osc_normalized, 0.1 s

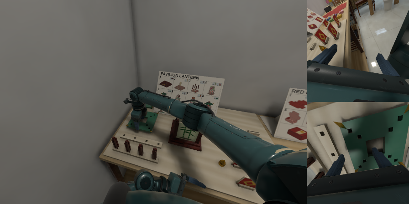R 582 -63 68, 0 0 -100, 86 -52 0, 78. L 163 -195 58, -44 -81 -39, -60 58 -55, 110. Base. Camera 113 -22 590, 76 -20 -62, -26 -97 0

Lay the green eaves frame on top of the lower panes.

[0.000, 0.002, -0.055, 0.000, 0.000, 0.000, -0.36, 0.000, 0.000, 0.000, 0.000, 0.000, 0.000, -1.00, 0.000, 0.000, 0.000]
